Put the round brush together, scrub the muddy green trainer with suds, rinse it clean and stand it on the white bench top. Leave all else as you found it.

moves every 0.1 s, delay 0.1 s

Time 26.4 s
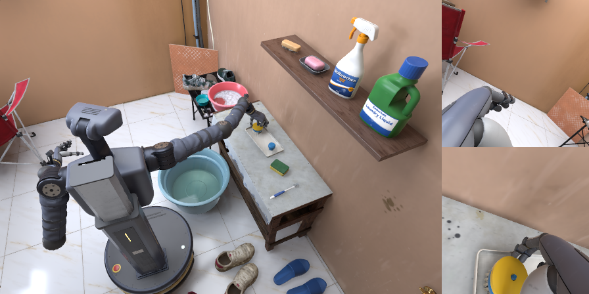C549 R559803554500600500600500496064t516507624i524586625m506587625r490540563l479539557e502740481 L300775482556540572577507437096t515512623i521394624m504394625r487393622l472396602e306803366

hold
hold
Rt500503500m500498500
Rt500501500i500499500m500499500
Rt500499500i500501500m500501500
Rt500498500i500503500m500502500
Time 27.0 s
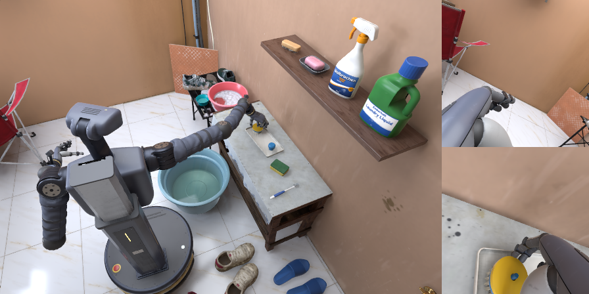C549 R559804554500600500600500496065t516506624i524586625m506587625r490540563l479539557e502741481 L300775482556540572577507437096t515512623i521394624m504394625r487393622l472396602e306803366

Rt500497500i500504500m500504500
Rt500495500i500505500m500505500
Rt500495500i500504500m500505500r500500502l500500501
Ri500503500m500503500l500500502
hold
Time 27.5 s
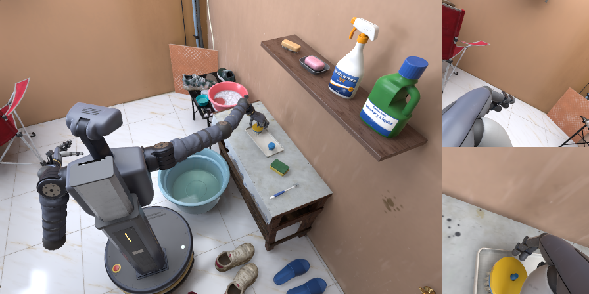C549 R559804554500600500600500496077t516501624i524593626m506593625r490540564l478539558e502741481 L300775482556540572577507437096t515512623i521394624m504394625r487393622l472396602e306803366

Rr500500502
R500497500l500500501
R500486500
R501476498500498500500
R505475489500493500500
R510480479500487500500
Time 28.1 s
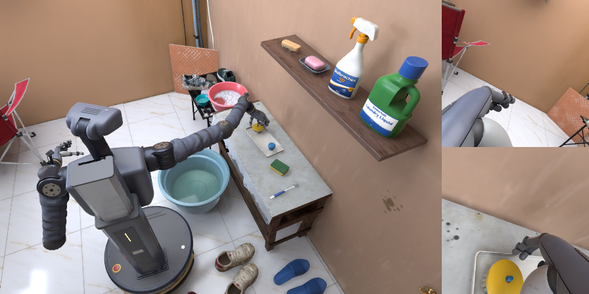C549 R559797553500600500600500498078t516500624i524593626m506593625r490540566l478539559e506737477 L299775482556540572577507437096t515512623i521394624m504394625r487393622l472396602e306803366

R513489473500483500500
R513496472500482500500
R513499472500482500500
R513500472500483501500
R513500472500483501500
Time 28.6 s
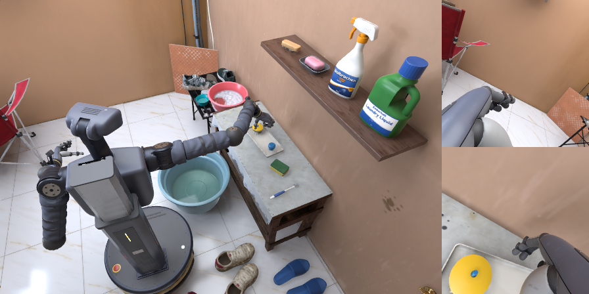C549 R566793539501600500596499528078t516500624i524593626m506593625r490540566l478539559e516727455 L300775482556540572577507437096t515512623i521394624m504394625r487393622l472396602e306803366

R514500473500483500500
R514499473500482500500
R514499472500482500500e504491471
R513500472500483500500
R513500474500483501500
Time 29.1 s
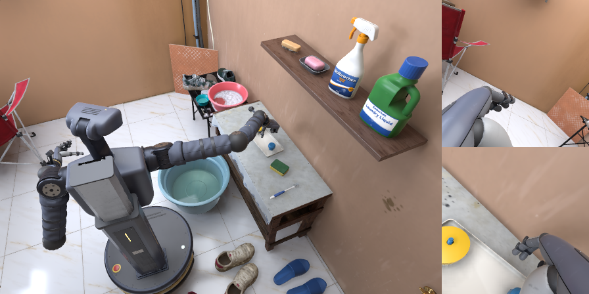C549 R573793524500600500582500557078t516500624i524593626m506593625r490540566l478539559e519721440 L299775482556540572577507437096t515512623i521394624m504394625r487393622l472396602e306803366

R511500477500485500500
R509499482500488500500
R505500490500493500500
hold
R500500500
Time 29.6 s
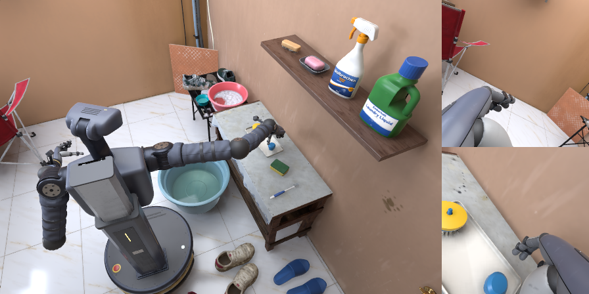C549 R578793515500600500568500573078t516500624i524593626m506593625r490540566l478539559e519721434 L300775482556540572577507437096t515512623i521394624m504394625r487393622l472396602e306803366

hold
R499502500t499504500i500496500m500496500
R499511499t499512500i500489500m500488500
R499522499i500489500m500488500
R500526500t500506500i500498500m500498500
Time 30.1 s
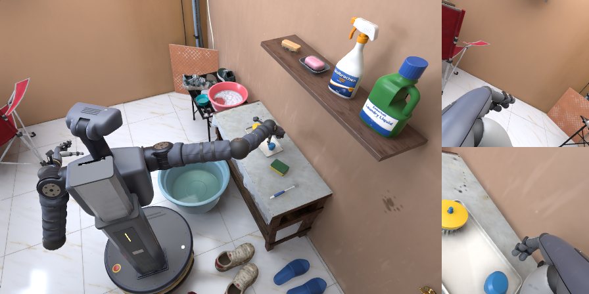C549 R577797515500600500568500573064t515507624i524586626m506586625r490540566l478539559e519722435 L299775482556540572577507437096t515512623i521394624m504394625r487393622l472396602e306803366

R500525500t501520498i499491499m500492498r500500498l501500498
R500520500t500502500i500498500m500498500r499500500l501500500
R500514500t501517498i499489499m500488498r500500499l501500499
Rt500492500i500502500m500501501r500500501l500500501
R500502500t500494500r500500501
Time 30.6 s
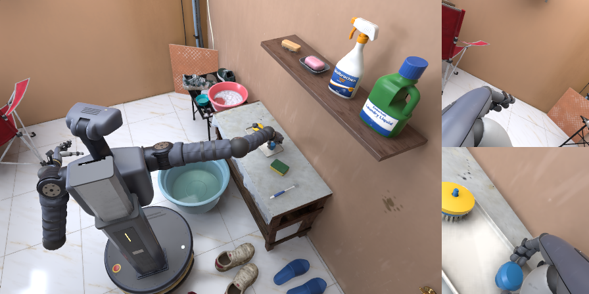C549 R577807515500600500568500573040t515521624i523577625m506577624r490540565l479539559e519724439 L300775482556540572577507437096t515512623i521394624m504394625r487393622l472396602e306803366

Rt500490500m500505501
Rt500495500
Rt500505500i500496500m500496500
Ri500495500
Ri500495500m500495500
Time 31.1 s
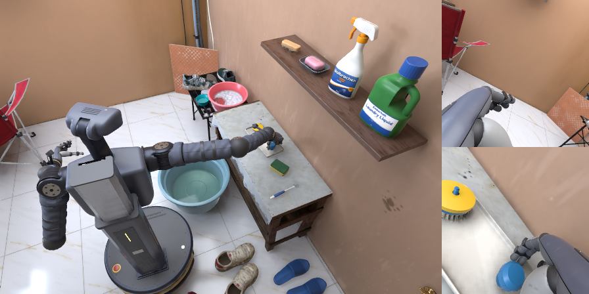C549 R578807515500600500568500573049t515515624i523579625m506579625r490540566l479539559e519724439 L300775482556540572577507437096t515512623i521394624m504394625r487393622l472396602e306803366

Rt500504500i500495500m500495500
Rt500503500i500495500m500495500
Rt500503500
Rt500508499m500497499
Rt502525494i499490498m500490496r500500497l500500498
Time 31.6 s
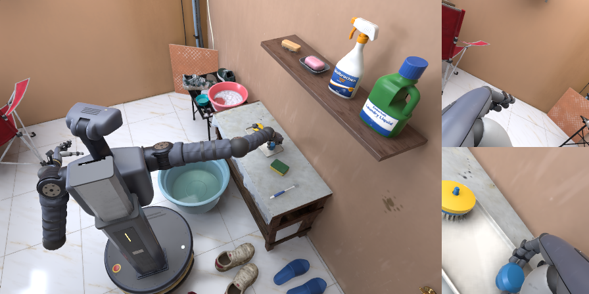C549 R577807515500600500568500573040t515518624i524573625m506573626r490540566l479539559e519724439 L300775482556540572577507437096t515512623i521394624m504394625r487393622l472396602e306803366

Rt504540486i498482495m499482493
Rt504540484i498480494m499481492r500500497l501500497
R500498500t504538485i498479494m499480492r500500497
R500489500t503534488i498481495m500481494r500500497l501501498
R500478500t502530490i498483496m500484495l501501498
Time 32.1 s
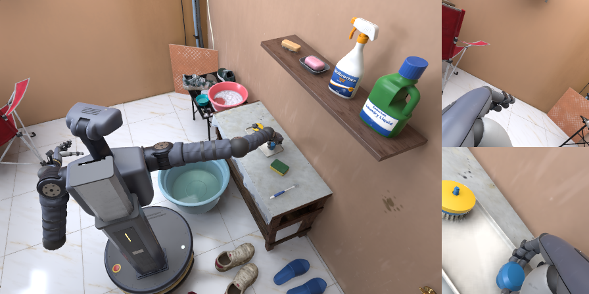C549 R578807515500600500568500573035t516522624i524573625m505573625r490540562l479539556e519724438 L300775482556540572577507437096t515512623i521394624m504394625r487393622l472396602e306803366

R499468500t501524493i498487497m500487496r500500497l500500498
R498463502t501518496i499490498m500490497l500500498e500493487
R495466511t500513497i499492498m501492498r500501497l500500498
R490474523t500510498i500494499m501494499l500501498
R486487532t500509498i499495499m500495499r500501498l500501498
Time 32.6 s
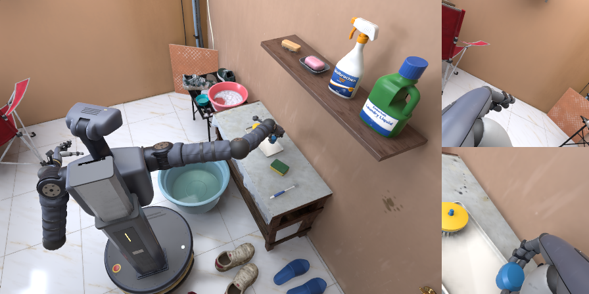C549 R576790518500600500569500573037t515521624i524573625m506573625r490541558l479540553e519721436 L300775482556540572577507437096t515512623i521394624m504394625r487393622l472396602e306803366

R484496536t500513497i499494499m500494498r500501499
R484500538t501520495i499490498m500490497l500501499
R484500538t502527493i499487497m500487496r499501499
R483500538t502530492i498485497m499485496r499501499
R483500536
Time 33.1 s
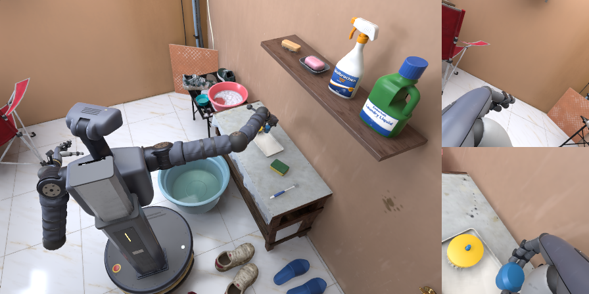C549 R568788538500600500568500573036t515521624i524572625m507573625r490542557l478542551e517725450 L300775482556540572577507437096t515512623i521394624m504394625r487393622l472396602e306803366

R486500532t502527492i498486497m499486496r500501499
R490499525t502524494i499488497m500488496
R494499514t501519496i499490498m501490497
Rt501515496i499492498m501492497
Rt500513498i499494499m500493498
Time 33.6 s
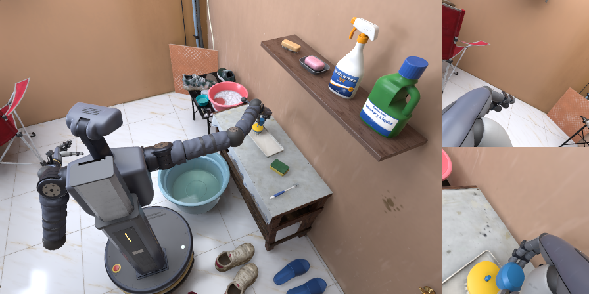C549 R562788550500600500568500573037t515521624i524572625m506572626r490543556l478542551e515729459 L300775482556540572577507437096t515512623i521394624m504394625r487393622l472396602e306803366

Rt500511498i499495499m500495498
R499501501t501514497i499494499m500494498
R495503505t501518496i499492499m500492498
R491506508t502519495i499491498
R492509507t502521495i499490498m500490497
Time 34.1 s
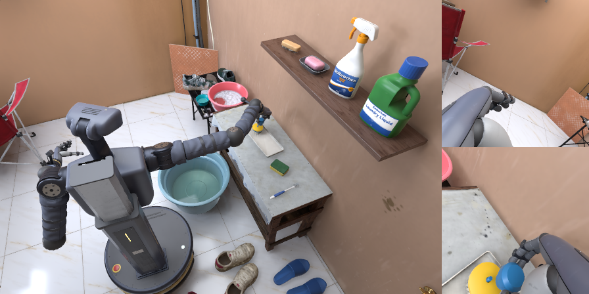C549 R561789552500600500569500573037t515521624i524573626m506573625r490543556l478542551e514730460 L300775482556540572577507437096t515512623i521394624m504394625r487393622l472396602e306803366

R495511504t502520495
R499510501t501519496
R500509500
R500508500
R499507500
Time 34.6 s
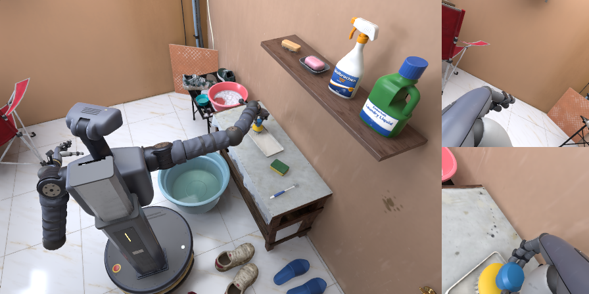C549 R559794553500600500568500573037t515521624i524573625m507573625r490543556l478542551e514731462 L300775482556540572577507437096t515512623i521394624m504394625r487393622l472396602e306803366

R500505500
R500504500t501518496i498491498m500491498
R500505500
hold
hold
R499505500499515501500t502520495i499490498m500490497
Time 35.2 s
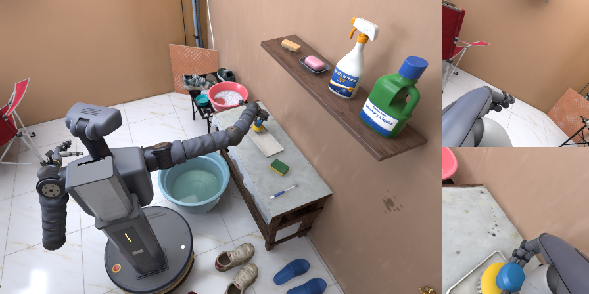C549 R559795553500600501568499573037t515521624i524573625m507573625r490543556l478542551e514731462 L299775482556540572577507437096t515512623i521394624m504394625r487393622l472396602e306803366

R500504500499529500500
R499504500500535500500
R499504500500536500500
R500504500499536500500t502521495i498489498m499489497
R500504501499536500500
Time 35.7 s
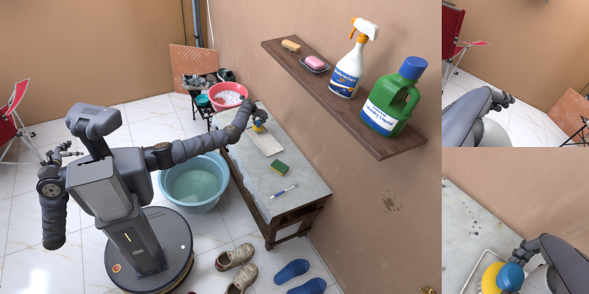C549 R559795553500600501596500529037t515521624i524572625m507573625r490543556l478542551e509735471 L299775482556540572577507437096t515512623i521394624m504394625r487393622l472396602e306803366

R500504501499537500500t502522495e472509542
R500504500499534500500e466507545
R499500501499522500500
R499497499
R500486499
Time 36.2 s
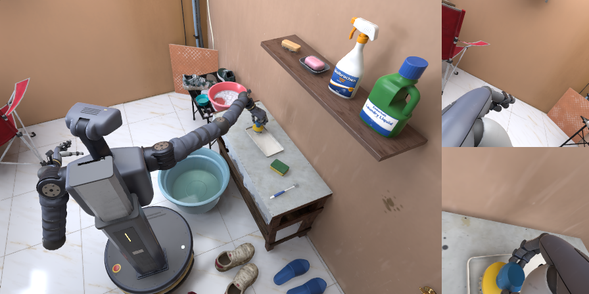C549 R559795553500600500597500477037t515521624i523573625m506573625r490543556l478542551e498738487 L299775482556540572577507437096t515512623i521394624m504394625r487393622l472396602e307803366

R500474499t502520495m500490497
R499465500t502519496i499490498
R500463500m500491498
R500467500t501518496
R500474499
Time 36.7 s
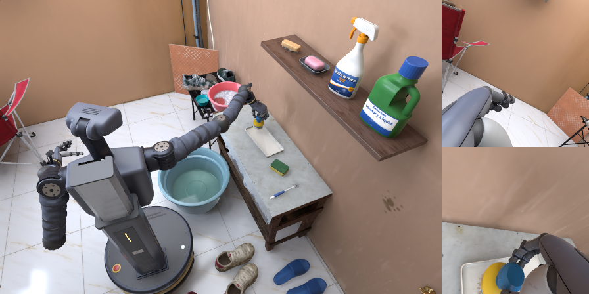C549 R559780553500600500597500477037t516521624i524573625m506573625r490543556l478542551e499732486 L300775482556540572577507437096t515512623i521394624m504394625r487393622l472396602e307803366

R500485500t500517496i499491498
Rm500492497
Rt500516496
hold
hold
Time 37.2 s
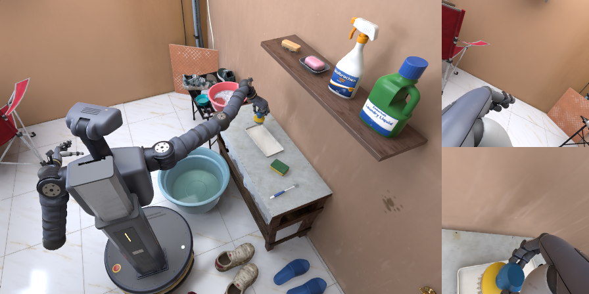C549 R559775553500600500597500477037t515520624i524572625m506572625r490543556l478542551e499730486 L300775482556540572577507437096t515512623i521394624m504394625r487393622l472396602e307803366

Rt501520495i499490498m500491497
Rt502523494i499489498m500490497 B500500504
Rt502524494 B500500512
Rt501523494 B500500525
R498499501t501522495 B500500536
Rt501521495 L499500499 B500500547
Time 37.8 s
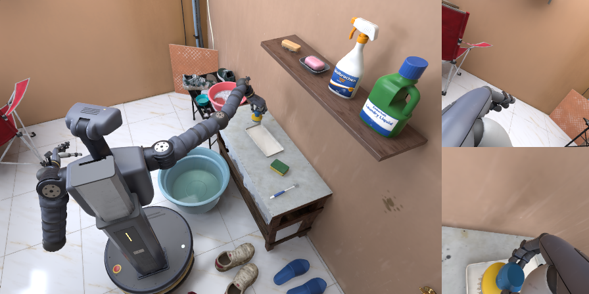C549 R552775561500600500598500482036t515521624i524572625m506572625r490543556l478542551e493730493 L296775478553540575580507440096t515512623i521394624m504394625r487393622l472396602e309803361

R498499501t501520496i498490498m500491498 L499500499 B500500555
Rt501519496i498491498 L499500499 B500500564
Rt501518496m501492498 B500500570
R499499500t501517496i499492498 B500500575
R499499500t501516497 B500500578
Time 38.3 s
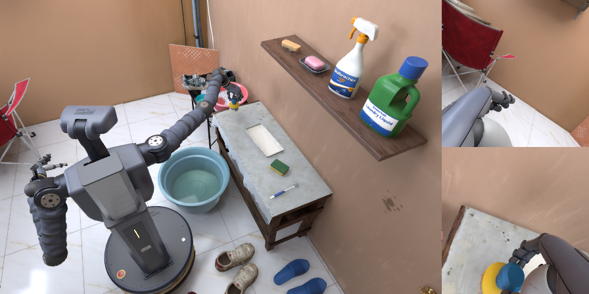C549 R510775594500600500600500504037t515521624i523573625m506573626r490543556l478542551e467730515 L280775454534540585591507460096t515512623i521394624m504394625r487393622l472396602e320803342

Rm500493498 B500500580
Rm500492498 L500500499 B500500580
Rt501517496 B500500578
B500500575
B500500569
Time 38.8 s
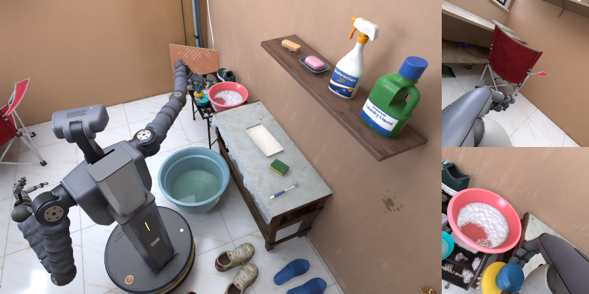C549 R448775620500600500594500533037t515520624i524572625m507573626r490543556l478542551e430730532 L268775420508540591599507488096t515512623i521394624m504394625r487393622l472396602e338803324

Rt501518496i499491498 B500500562
B500500554
R501499500t501519496m500491497 L500500501 B500500546
R502499500 B500500535
B500500524
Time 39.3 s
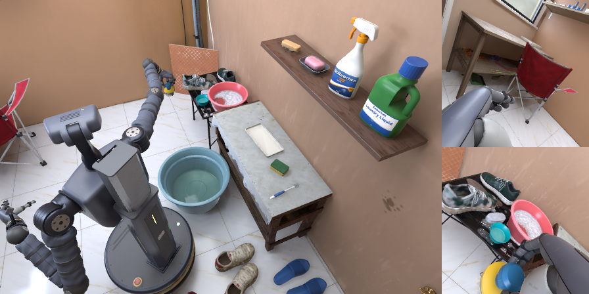C549 R401775628500600500586500552037t515521624i524573625m507573626r490543556l478542551e403730538 L266775395489540591599507509096t515512623i521394624m504394625r487393622l472396602e353803316

R502500500t501518496 B500500512
R502500499 L500499501
hold
R501499500
hold
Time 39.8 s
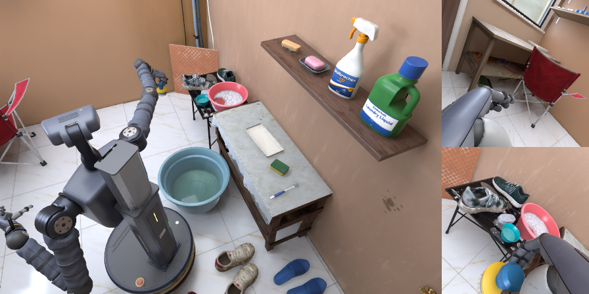C549 R394775628500600500584500554037t515521624i524572625m507573626r490543556l478542551e401731538 L266775391486540591599507512096t515512623i521394624m504394625r487393622l472396602e354803316

hold
hold
R493500488498499502500 L501501503502502504500t500495501i500504501m500505500r500505500l500503502
R484501475495498505500 L502503508503505509500t500493501i500507501m500501500r500506500l500504502
R479501464492497507500 L503504512505507513500t500486503i500508502m500506500r500507500l500505503
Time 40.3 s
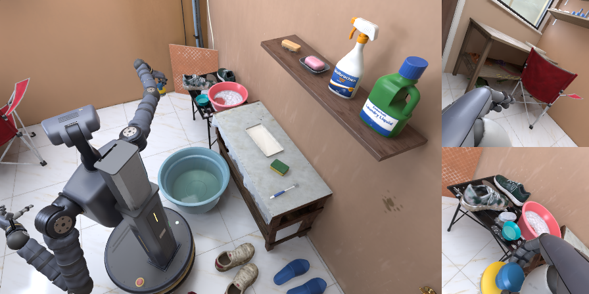C549 R391776623497600497583505556037t515521624i524572625m507573626r490543556l478542551e407731537 L266776393487537592599512509095t515508624i521398625m504397625r488397622l472398604e356802315

R474501457490497508500t502519495 L503504514506508515500t500496500i500503500m500503500r500502500l500501501
R471502453489497509500 L503504514507508515500t500497500i500504500m500505500r500505500l500501500
R472502454490497509500 L504504514506508515500m500505500l500503502
R478501462491497507500 L503504511505507513500t500497500i500501500m500502500l500503501
R483501471493497506500t501520495i498490498m499490497 L502502509504506510500t500478501i500510501m500506500e459461454
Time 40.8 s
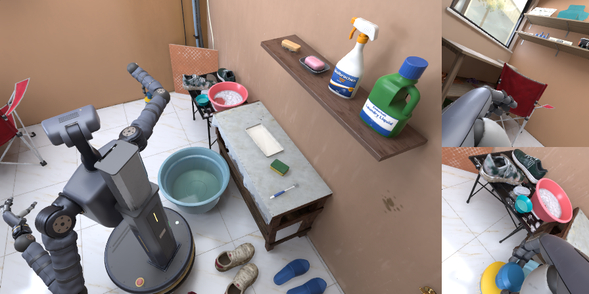C549 R377777600484597480578525558037t516521624i524573625m507573626r490543556l478542551e419731535 L268777401493525597592538497082t515501625i521405626m504403625r488404622l472403606e351794302

R484501476494498505500t501521495 L500502508504504508500t500501500i500500499m500502500e444448453
R484501475494498505500 L500503508504503508500t500504499i500499499e437444463
R479501468492497506500i499489498m500490497 L501504509504505511500t500512499
R475502459491497508500 L502503511505507514500i500498500
R472503454490497509500 L503503514507509516500
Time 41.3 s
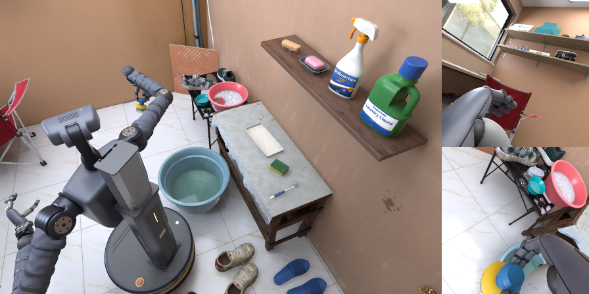C549 R366778583475591468571540557037t516521624i523573625m506573626r490543556l478542551e423730534 L269779406498517599583555492081t515501625i521405625m504405625r488404622l472404606e323772287

R472503454489497509500 L504504515507509516500
R471503454489496509500 L504504515506509516500
R471503454489496509500t501520495i499490498 L503504515506509516500
R471503454490496509500 L503504515506509516500
R470503454490496509500 L503505516506509516500
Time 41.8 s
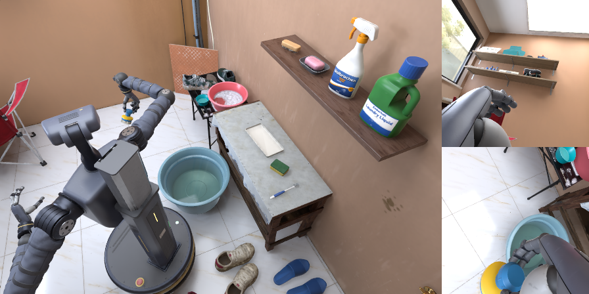C549 R350779558464579450560561552037t516521624i524573625m506573626r490543556l478542551e425730533 L271780414511506599561578488082t515502625i521405625m504405625r488404622l472404606e312776297

R470503454489496509500 L503505516506509516500
R471503454489497509500t500519496m500491497 L502504516506509516500
R471504454489497510500 L502503515506509515500
R470504453490496510500 L502503515506509515500
R470504453490496509500 L503504516506508516500
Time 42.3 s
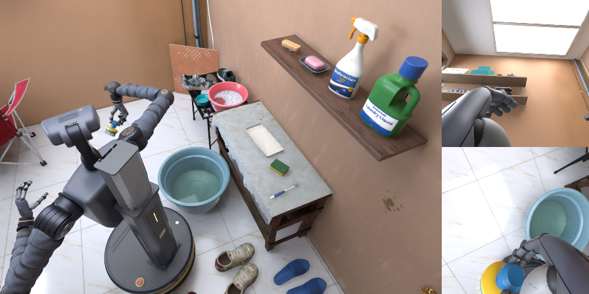C549 R335781533456561434545578543037t515521624i524573625m506573625r490543556l478542551e423732534 L273782422527500596534594490082t515502625i521405625m504405625r488404622l472404606e303783310

R470503454489496509500 L502504516506508516500
R470504454489497509500e486503505 L502503516506508516500
R470504454490497509500 L502503515506508515500
R469503453490496510500 L503503513505508513500
R470504453490496509500 L502502510502506508500
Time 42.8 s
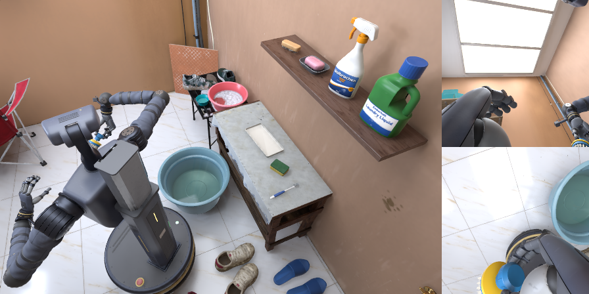C549 R319782507453540422529591529037t515521624i524573625m506573625r490543556l478542551e415735536 L275784430541499591506600498082t515502625i521405625m504405625r488404622l472404606e295786326

R470504454490497509500 L501500506493503488500
R470504453490497509500 L500500502484501467500
R470504453490497509500 L500500499479500456500
R470504453490497509500 L500500499478499453500
R470504453490496509500e467517498 L500500499478499453500
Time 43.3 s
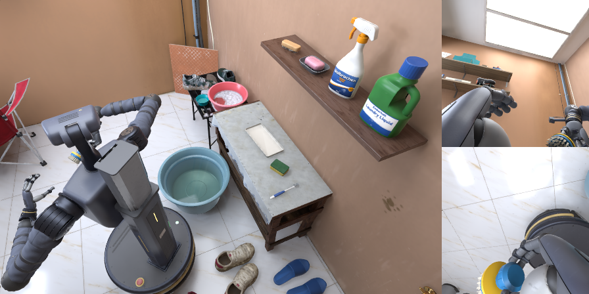C549 R303783482453518413513598513037t515521624i524573625m506573625r490543556l478542551e401742537 L275784432543500590555579473082t515502625i521405625m504405625r488404622l472404606e298783316

R470504454490496509500e466518496 L500500499478500454500
R474504461492497508500e471517495 L500500499478500454500
R479503470495498509500e479515495 L500500500478500454500
R488502483505499522500e499509498 L501500500478500455500
R496501494516500537500e517504500 L501500500478500455500
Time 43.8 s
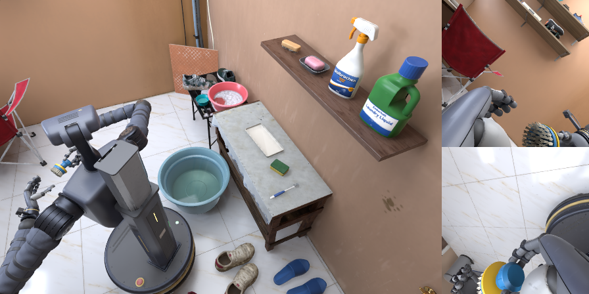C549 R290784464457500410490599505037t515521624i524573625m506573625r490543556l478542551e389750535 L275784432543499590590497457082t515502625i521405625m504405625r488404622l472404606e298771303

R501500501521500545500 L501500500478500455500e478461496
R501499502522500546500 L500500500479500459500
R500500501521500543500e521518495 L500501499486500474500
R501499500519500540500 L500500499
R502500500513500529500t502519495
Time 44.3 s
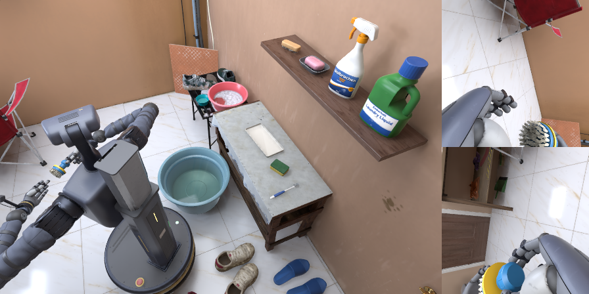C549 R290785464457500410425556536037t515521624i524573625m506573625r490543556l478542551e400757533 L275785431543500590571438466082t515502625i521405625m504405625r488404622l472404606e290757303

R502500500506501514500
R500500501
Rt503520495m500490497
hold
L501500502t500498500i500502500m500502500r500502500l500501501
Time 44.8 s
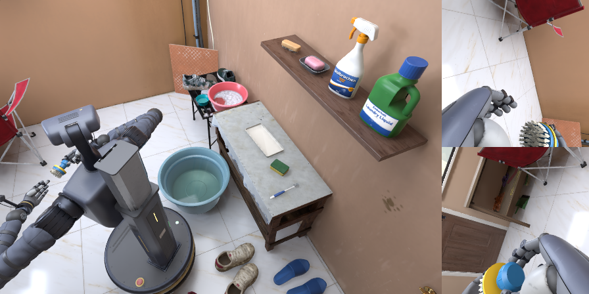C549 R291784464456500410419544539037t515521624i524573625m506573625r490543556l478542551e403762531 L275785432543500590571439466082t515502625i521405625m504405625r488404622l472404606e290757303

L505501511t500493501i500505501
L510501520500500499500t500498500i500501500r500502500e497519516
Rt501521495i498489498 L514501527t500491501i500506501m500503500
L514501529500500500500t500502499i500498499m499500500
L512500525t500494500i500504500m500502500
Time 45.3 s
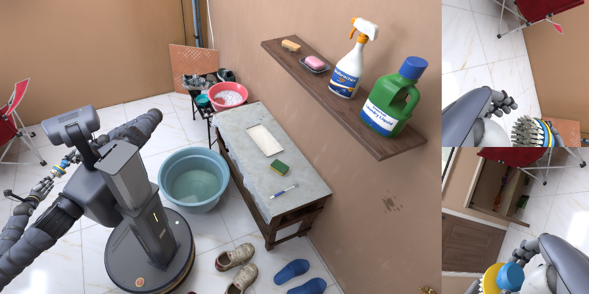C549 R291785464456500410419544539037t515521624i523573625m506573625r490543556l478542551e403762531 L281785442543500590571438466071t515495625i521410626m504408625r488406621l472405607e289768311

L509500519t500505499i500497499m500499500
L507500514i500498500
L505500511
L503499506
hold
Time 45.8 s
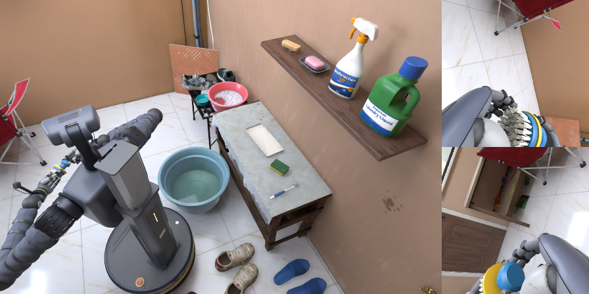C549 R291785464456500410419544539037t515521624i523573626m506573625r490543556l478542551e403762531 L284785449543500590571438466077t515499624i521407625m504407625r488406622l472405607e290775318

hold
hold
Lt500492500i500508500m500508500r500509500l501507502
Lt500496500i500502500m500501500r500506500
Lt501481500i500509501m500505500r500506500
Lt500496500i500505500m500505500r500504500l500506501
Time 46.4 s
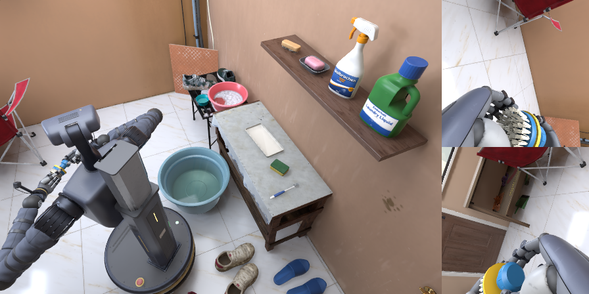C549 R291785464456500410419544539037t515521624i523573626m506573625r490543556l478542551e403762531 L284785449543500590571438466067t515493625i521411626m504410625r488412622l473411609e290775318

Lt500497500i500504500m500505500r500505500
Lt499505500i500497499m500505500r500505500
Lt500490499i500503500m500502500r500504500l500502500
L500500500t501472495i500513499m500507499
Rt501520496m501491498 Lt503456488i499523497m500511498
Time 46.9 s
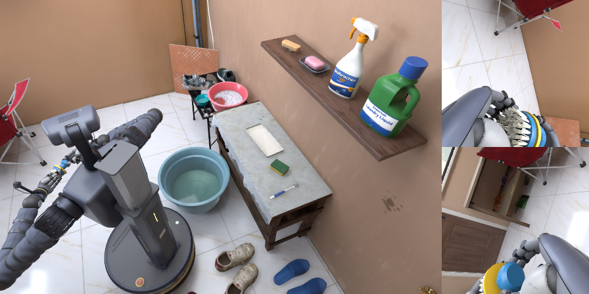C549 R291785464456500410419544539037t515521624i523573626m506573625r490543556l478542551e403762531 L284785449543500590571438466057t515488624i521416626m504415626r488419622l473417610e290775318

Li499521497m500513497
R500499500496499492500 L500501500504500508500t503465491i499520497m501515497r500502500l500502500
R500499500488499477500t501518496i499490498m500491498 L500501500511500523500t502474495i500516498m501511498r500503500l500503500
R499499500483500466500t502515496i499492498m500493498 L500500500517500535500t501483498i500511499m501508499r500503500
R500500499480500458500t502513497i499493498m500494499 L499500499520500543500t499492499i500506500m500505500
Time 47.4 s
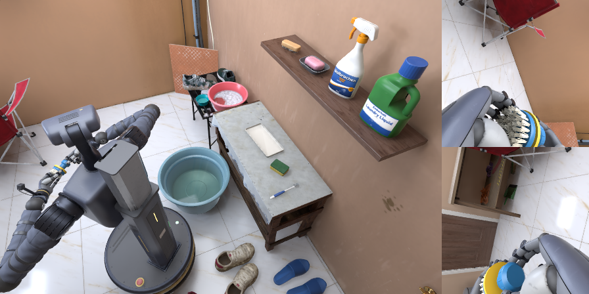C549 R290785464456500410436570531037t514521624i523572625m507573625r490543556l478542551e398753534 L284785450543500590585466459055t516486624i521417625m504415625r488421622l473420610e296782317

R501500498477499453500t503512498i499494499 L500500499523500547500t499498500i499502500m500503500
R501499498476499451500t503515497i499493499 L501500499524500549500t499500500i499500500m500502500
R500498499476499450500t503520495i499490498m500491497 L501501499524500550500t499498500i500501500m501504500
R500498500476499450500 L500501500525500551500t499492500i500504500e519525531
R500499500475500450500t502518496 L500501500525500551500t499484498i500508499m500506499
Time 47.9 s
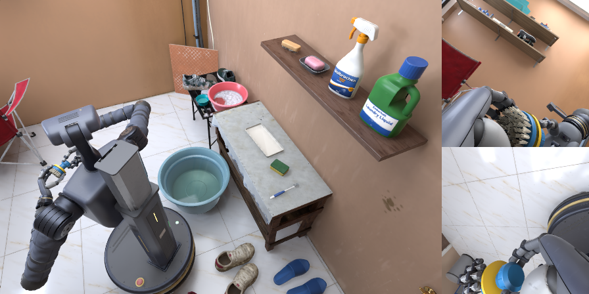C549 R291785464456501410518598492037t515521624i524573625m507573626r490543556l478542551e384751534 L284785449543500590572560465058t516489625i521416625m504416626r488422622l473420610e310797326

R500500499475500450500 L501501500524500550500t500474496i500512499m500508499
R500500499476499451500e464506488 L500500500524500550500t500473495i500513499m500510498
R500500499476499451500 L500500500524500550500t499478496i500511499m501509498
R500499499476500451500 L499499500524501550500t498486498i499507500m501505499
R501500499476499450500 L499499500523501550500t497496500i499503500m500503500
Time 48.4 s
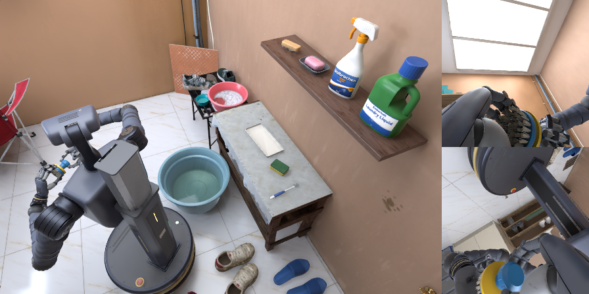C549 R291785464456500410584535459037t515521624i524573625m507573625r490543556l478542551e366755527 L284785449543500590491600504056t516487625i521417625m504416625r488422622l473420610e304799347

R501499499476499450500 L499499500523500550500t497498500i500502500m500503500
R501500499476500451500 L499499500524500550500t497495500i500504500m500505500
R501500499476500451500t502519496m499491498 L499499501523501550500t498488499i500506500m500506500
R501500499476500451500e503518492 L500499501523500551500t500481497i499510499m500508499
R501500499475500450500 L500499500523500551500t500477496i499512499m500509498
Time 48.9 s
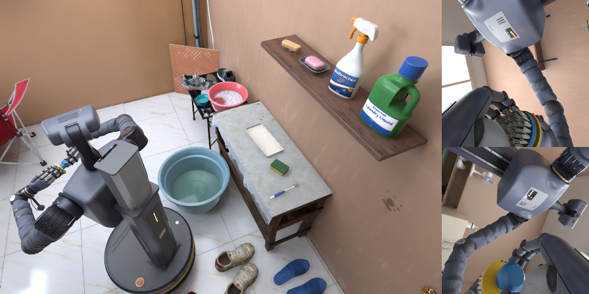C549 R291784464457500410572439466037t515521624i524573625m506573625r490543556l478542551e362766520 L284785449543500590419545538056t515488625i521417625m504416626r488422622l473420610e292789358

R501500499476500450500 L500499500523500551500t500479496i499511499
R501500499476500450500 L500499500523500550500t500483497i500509499m501506499
R501499500476500450500e529504510 L500498500524500550500t500487499i500507500
R500500500476501450500t502518496i498491498m500492498 L500499500524501550500t500489499i500506500m501505500
R500499500476501451500 L500499500523501550500t500490500i500505500m500504500
